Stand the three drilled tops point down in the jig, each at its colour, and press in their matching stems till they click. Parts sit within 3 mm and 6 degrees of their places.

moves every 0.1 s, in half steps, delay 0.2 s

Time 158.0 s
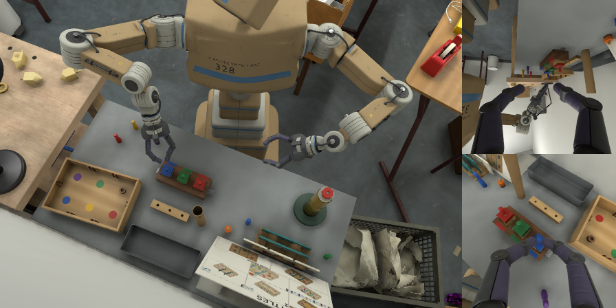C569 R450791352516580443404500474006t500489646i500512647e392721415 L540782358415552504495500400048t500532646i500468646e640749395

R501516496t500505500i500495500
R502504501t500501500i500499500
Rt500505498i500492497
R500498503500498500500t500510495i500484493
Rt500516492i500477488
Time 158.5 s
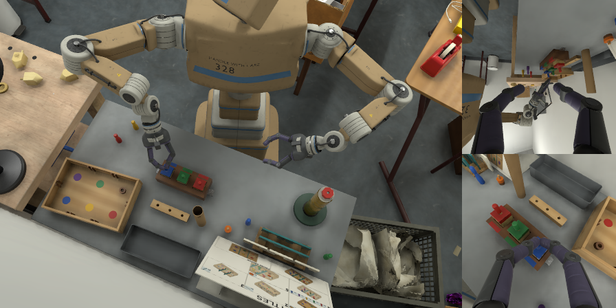C569 R450796350518579441404500471000t500494646i500508647e391724414 L540782358414552504495500400048t500532646i500468646e640749395

Rt500510495i500486493
Rt500502499i500496498
Ri500497498
hold
R503496502t500502498
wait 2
R500498503t500502499
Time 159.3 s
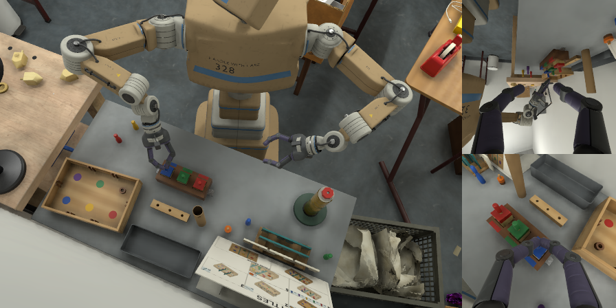C569 R450796350518579441405500470000t500494646i500507646e391724414 L540782358414552505495500400048t500532646i500468646e640749395

hold
R499502502
R497510500
R497514500
R499512502
R499504504i500497499
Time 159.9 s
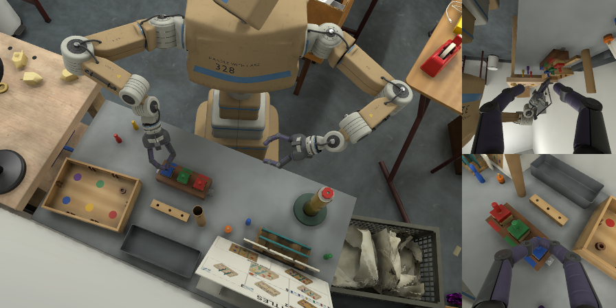C569 R450798349518579441404500470000t500493645i500507646e391726414 L540782358414552505495500400048t500532646i500468646e640749395

R498502509
R497500510t500505498i500493497
R497500510t500507498i500491496
R497500508t500508497i500489495
R498500506t500508497i500487495
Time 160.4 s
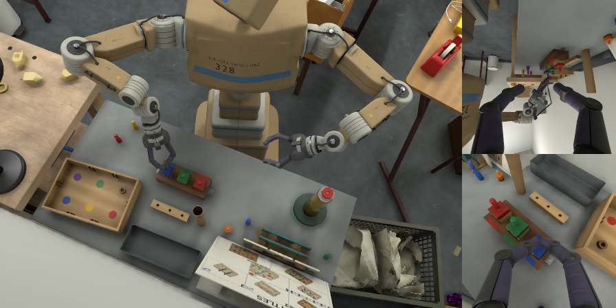C569 R449799351518579441405500470000t500494645i500507646e390727415 L540782358414552505495500400048t500532646i500468646e640749395

Rt500509496i500486494
Rt500510496i500484493
Rt500512495i500483492
R500502503t500512494i500482491
R498508503t500513494i500480490
R496512505t500514493i500479489
R496518505i500478488
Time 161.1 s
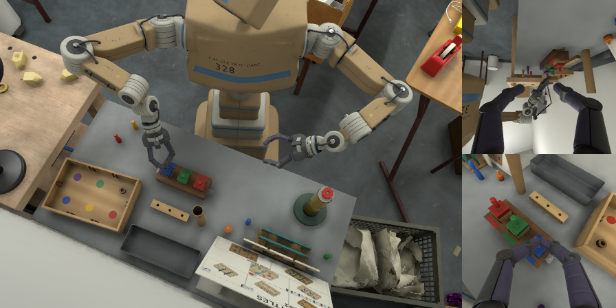C569 R449799351518578441404500470000t500494646i500507647e389727415 L540782358414552505495500400048t500532646i500468646e640749395

R498520506t500515492i500477487
R496522505
hold
R496516505
hold
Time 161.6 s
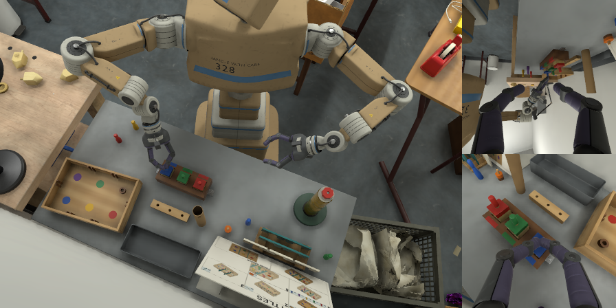C569 R449801351519578440405500470000t500495645i500507647e389728415 L540782358414552505495500400048t500532646i500468646e640749395

hold
R498504503
R500492503
R499478502
R500466503t500512494i500480490
R500474503t500508497i500486494
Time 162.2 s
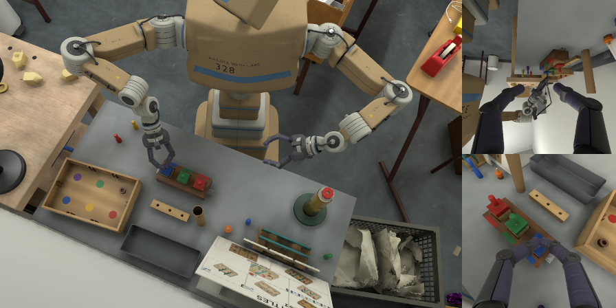C569 R449798351518579441405500470000t500495645i500508647e389727415 L540782358415552505495500400048t500532646i500468646e640749395

Rt500507497i500488495
R502496501
Rt500507497
hold
R500498503
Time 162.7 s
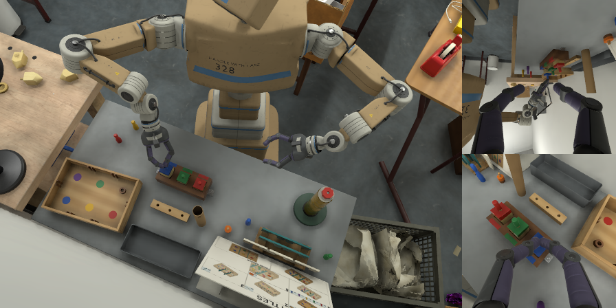C569 R449796351518579441405500470000t500495646i500507647e390725416 L540782358414552505495500400048t500532646i500468646e640749395

R500504503
R502512504
R502516501
R502512501
R500508503
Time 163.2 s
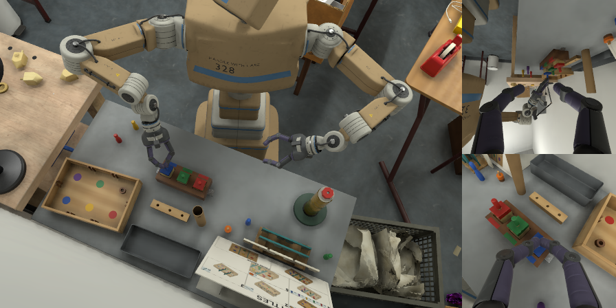C569 R449799351518579441404500470000t500494646i500507647e390727415 L540782358415552505495500400048t500532646i500468646e640749395

R500504503
hold
hold
hold
Rt500505497i500491495
Rt500499499i500498498
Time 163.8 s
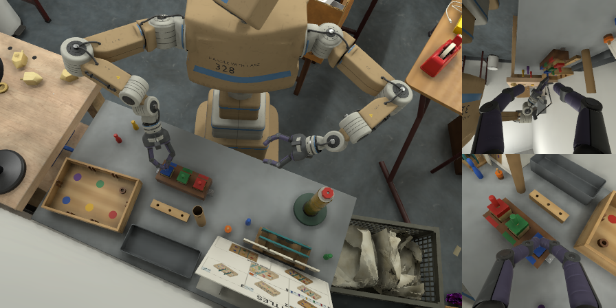C569 R449800351518579441405500470000t500495646i500507647e389728415 L540782358414552505495500400048t500532646i500468646e640749395

Rt500492500i500506499
Rt500489500i500509500
hold
Rt500495500
hold
hold
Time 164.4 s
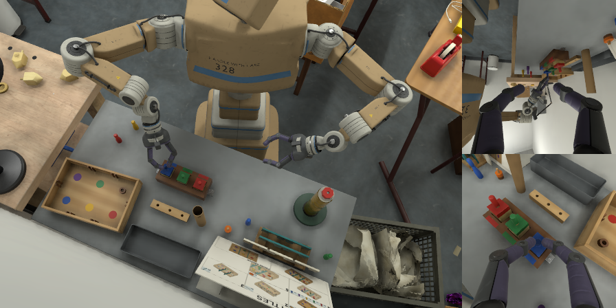C569 R449800351518579441405500470014t500484646i500515646e389728415 L540782358414552505495500400048t500532646i500468646e640749395

R500494503
R500490503
R500484503
R500476503
R500478503
R502486501
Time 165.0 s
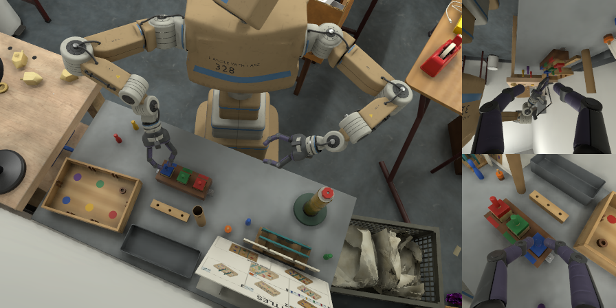C569 R449798352518579441404500470016t500483646i500516646e389726415 L540782358414552505495500400048t500532646i500468646e640749395

hold
hold
hold
R515494496t500504500i500495500
R532492487500498500500e529480467
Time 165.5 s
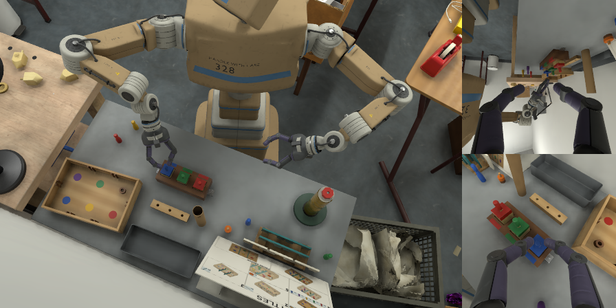C569 R449796351518579441405500470016t500483646i500516646e390726415 L540782358414552505495500400048t500532646i500468646e640749395

R552490477t500504500
R561490471500498500500t500504500i500495500
R559496474498496499500t500504500i500495500
R547502480t500504500i500495500
R528506489t500504500i500495500
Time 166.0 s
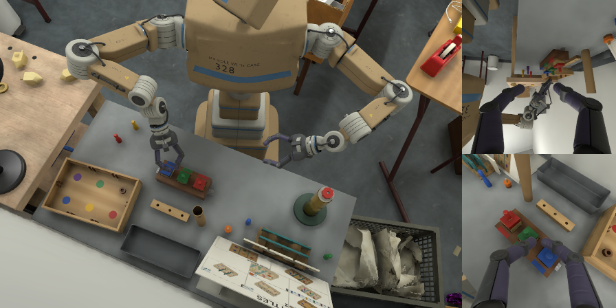C569 R460795346519579442405500469005t500489646i500510647e400721405 L540782358415552505495500400048t500532646i500468646e640749395

R512506497t500504500i500496500
Rt500501500i500498499
Rt500506497i500490495
Rt500504498i500493497
hold
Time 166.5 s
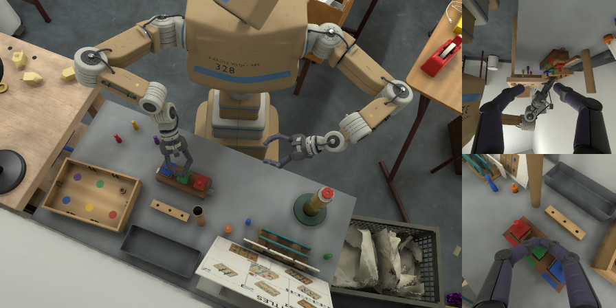C569 R465797344520579441405500468000t500492646i500506647e403721401 L540782358414552505495500400048t500532646i500468646e640749395

hold
R499504502
R496510502
R496510502
R498506503t500503499i500495498
R499502504
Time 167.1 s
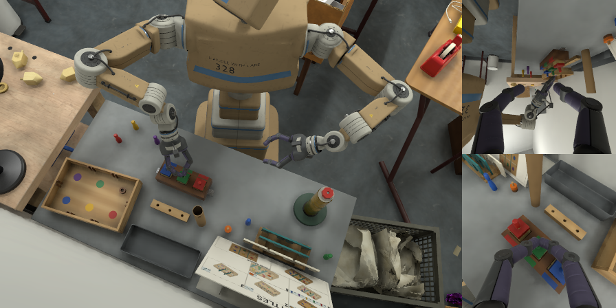C569 R465798343520579441405500468000t500493646i500506647e403723401 L540782358414552505495500400048t500532646i500468646e640749395

R497500508
R496500509
R496500509t500505498i500492497
R497504508t500508496i500487494
R498508506t500507497i500489495
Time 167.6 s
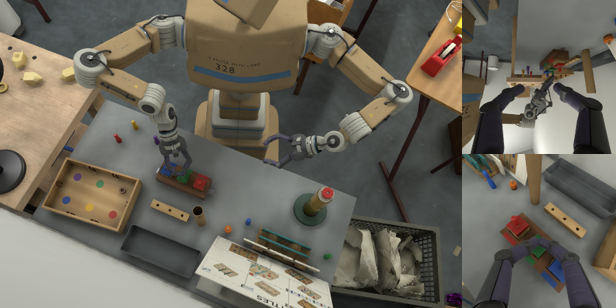C569 R464799345520578441405500468000t500492646i500506647e402723402 L540782358414552505495500400048t500532646i500468646e640749395

R496512505t500509496i500487493
R496516505t500510495i500484492
R496520505t500511495i500482491
R496522505t500513494i500480490
Rt500514493i500478488
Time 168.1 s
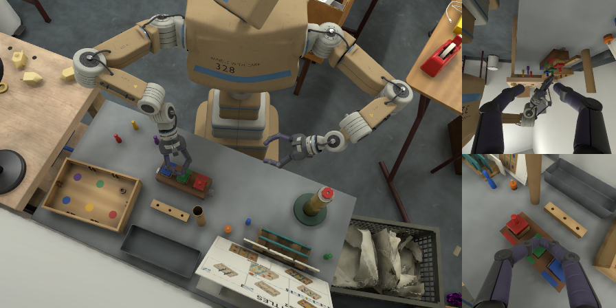C569 R464801345520578441405500468000t500493645i500506647e401725402 L540782358414552504495500400048t500532646i500468646e640749395

Rt500515493i500477487
R498508503
R499500502
R500498500
R500496500
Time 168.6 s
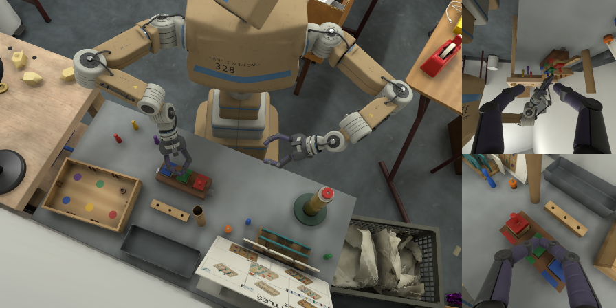C569 R464801345520578441405500468000t500493645i500506647e401725402 L540782358414552505495500400048t500532646i500468646e640749395

hold
Rt500512494i500480489
Rt500508497i500486494
Rt500506497i500489495
hold
R500498503t500503498i500494496
Rt500496500i500503499
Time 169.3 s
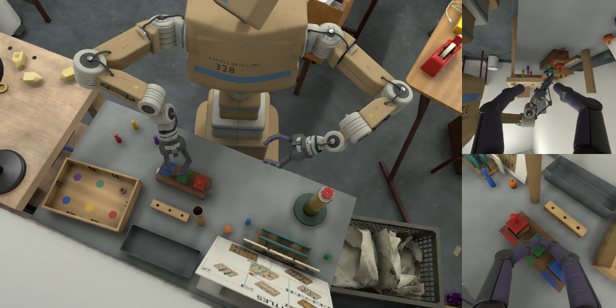C569 R464800345520579441405500468000t500493646i500506647e402724401 L540782358414552505495500400048t500532646i500468646e640749395

Rt500491500i500510500
Ri500510501
Rt500493501i500508501
hold
Rt500499500
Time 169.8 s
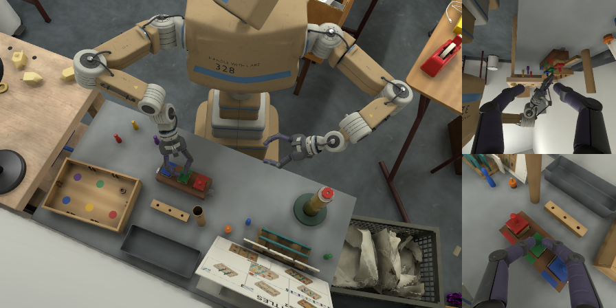C569 R464800345520579441405500468013t500484646i500514647e402724401 L540782358414552505495500400048t500532646i500468646e640749395

R500496503
R500492503
R500486503
R499478502
R499474502
R500480503
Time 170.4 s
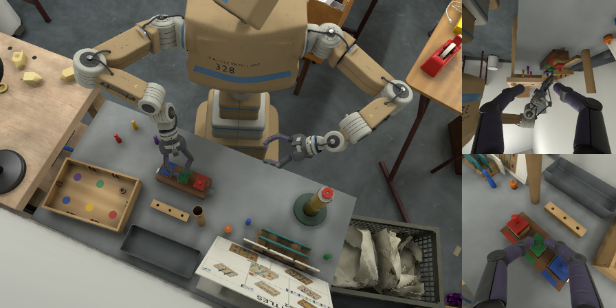C569 R464798345520579441405500468015t500483646i500516647e402723402 L540782358414552505495500400048t500532646i500468646e640749395

hold
hold
hold
R515496494500496500500t500504500i500494500e514492491
R532492487500494500500
R549490477502494501500t500504500
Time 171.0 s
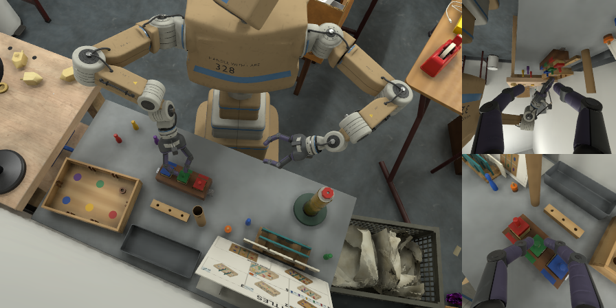C569 R464796345520579442405500468015t500483646i500516647e403721402 L540782358414552505495500400048t500532646i500468646e640749395

R560492472500494500500t500504500i500494499
R559496474500492500500t500504500i500494499
R548500479t500504500i500495500
R528504489500496500500t500504500i500496500
R511506496t500504500
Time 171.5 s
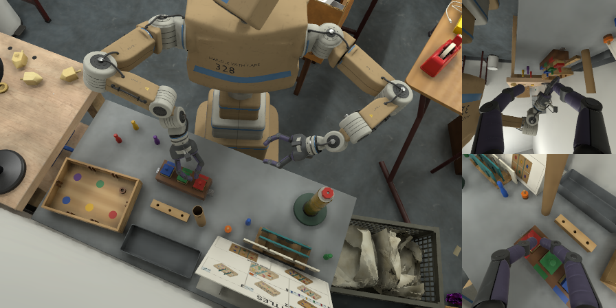C569 R478795338523579444408500462000t500490646i500507646e414720394 L540782358414552505495500400048t500532646i500468646e640749395

R502504501t500502499i500496498
Rt500504498i500493497
hold
hold
Ri500494498
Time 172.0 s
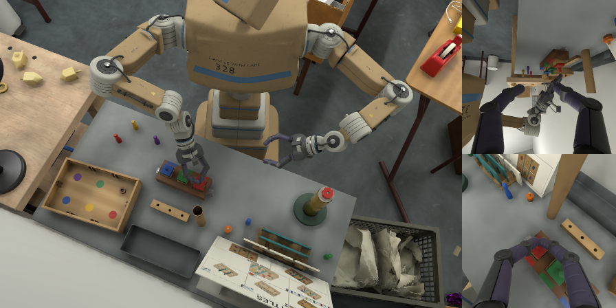C569 R480797337524579444408500461000t500492646i500505647e416721393 L540782358414552505495500400048t500532646i500468646e640749395

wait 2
R496496502
Rt500503499i500495498
R499498502
R500498503
hold
R499500502
R499508502
R499512502
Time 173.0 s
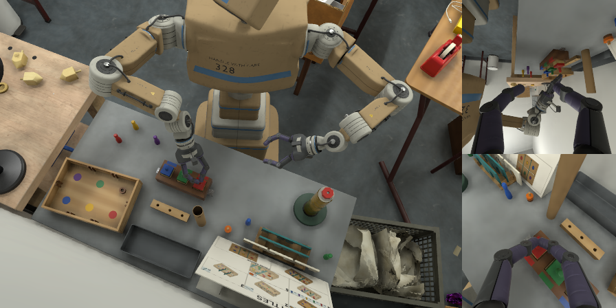C569 R480797337524579444408500461000t500492646i500505647e415721393 L540782358414552505495500400048t500532646i500468646e640749395

R500508503
R499504504i500496498
R497502508t500502499
R496500509
R496500509t500505497i500493496
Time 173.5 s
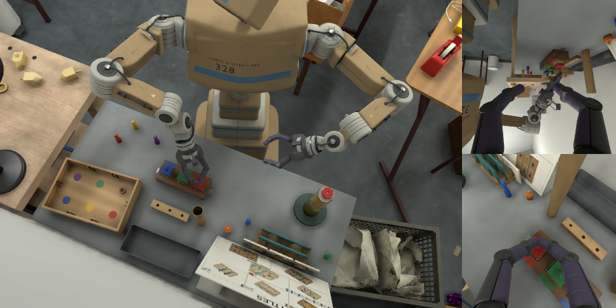C569 R480799337524579444408500461000t500492646i500505647e415722393 L540782358414552505495500400048t500532646i500468646e640749395

R494502508t500507497i500490495
R495506506
R496510505t500508497i500489495
R496514505t500510496i500486493
R495518506i500484493
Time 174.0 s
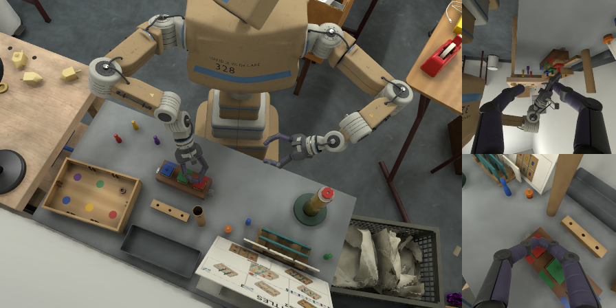C569 R479800338524579443408500461000t500492645i500505646e414723393 L540782358414552504495500400048t500532646i500468646e640749395

R494522505t500511495i500483491
Rt500512495i500481491
R495516504i500480490
R496512502t500513494i500479489
R498504503t500514493i500478488
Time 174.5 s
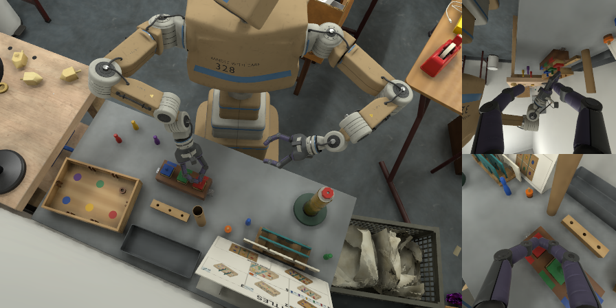C569 R479801339525578443408500461000t500493645i500505647e413724393 L540782358414552505495500400048t500532646i500468646e640749395

R499500502t500515493i500477487
R500498500
R499496502499500502500
hold
Rt500512494i500480489
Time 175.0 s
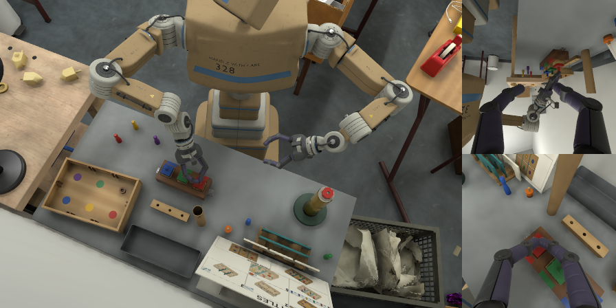C569 R479800338524579444408500461000t500493646i500505647e414723393 L540782358414552505495500400048t500532646i500468646e640749395

Rt500508497i500486494
Rt500506497i500489495
Rt500505498i500491496
Rt500500499i500499498
Rt500493500i500508499
Rt500491500i500511500
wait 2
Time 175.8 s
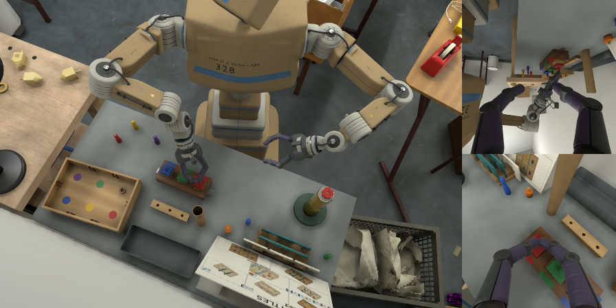C569 R479800339524579443408499461001t500490645i500508646e414723393 L540782358414552505495500400048t500532646i500468646e640749395

hold
hold
R500494503
R500488503
R500482503
R499476502
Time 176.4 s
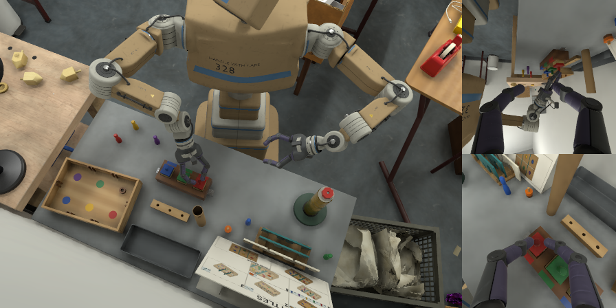C569 R479800339524579443408499461016t500483646i500516647e414723393 L540782358414552505495500400048t500532646i500468646e640749395

R499478502
R499486502
hold
hold
R497480508t500494500i500506500
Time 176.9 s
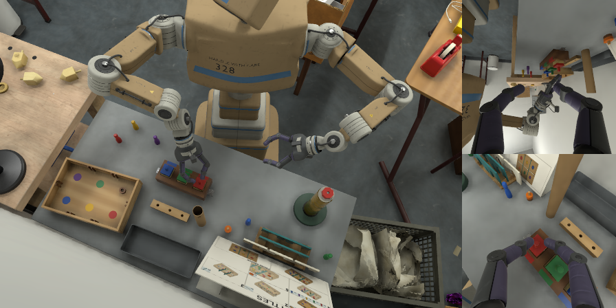C569 R479796339524579443408499461016t500483646i500516647e414721394 L540782358414552505495500400048t500532646i500468646e640749395

R494460515t500488500i500512500
R486444532e485460526
R480440550
R475442561
R474448565
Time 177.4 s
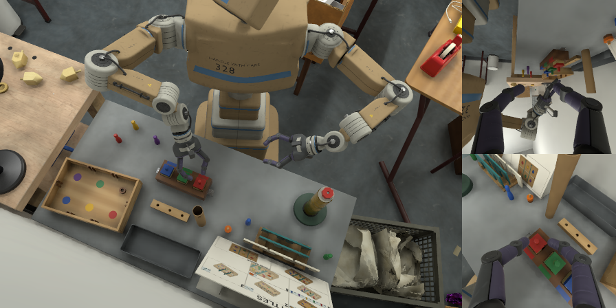C569 R477788343524579443408500461036t500473646i500526647e411713399 L540782358414552505495500400048t500532646i500468646e640749395

R476458559
R479470549
R487484528
hold
R500498503
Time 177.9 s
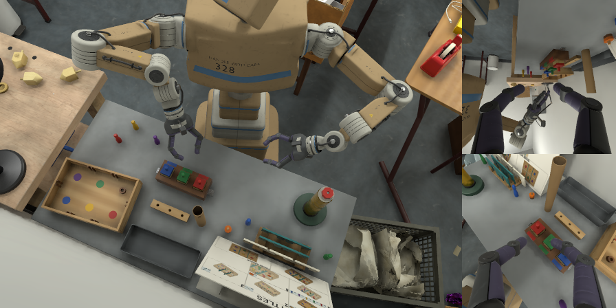C569 R471778356524578443408499461039t500472646i500528647e405708408 L540782358414552505495500400048t500532646i500468646e640749395

hold
hold
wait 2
R502496504
hold
hold
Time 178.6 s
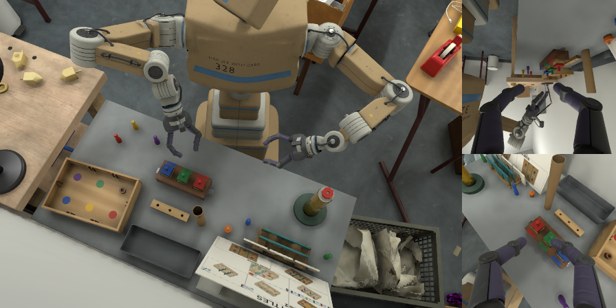C569 R471778357524579443408500461039t500472646i500528647e405707408 L540782358414552505495500400048t500532646i500468646e640749395

hold
hold
hold
hold
hold
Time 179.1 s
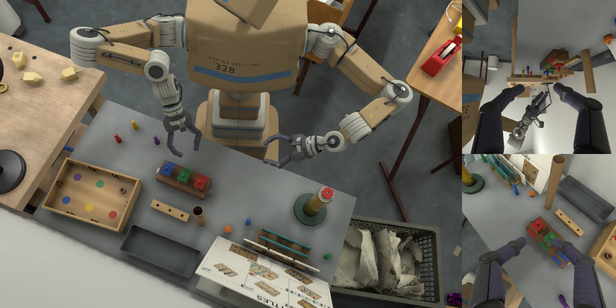C569 R472777357524579443408499461039t500472646i500528647e405707408 L540782358414552505495500400048t500532646i500468646e640749395

hold
hold
hold
hold
hold
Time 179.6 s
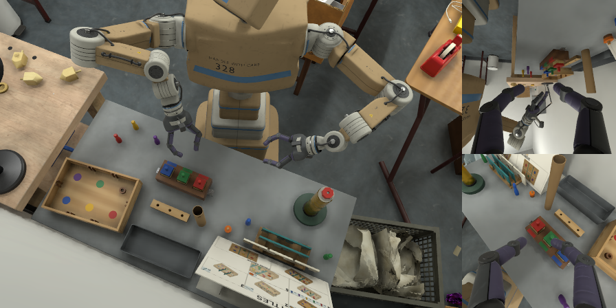C569 R472777357524579443408500461039t500472646i500528647e405707408 L540782358414552505495500400048t500532646i500468646e640749395

done
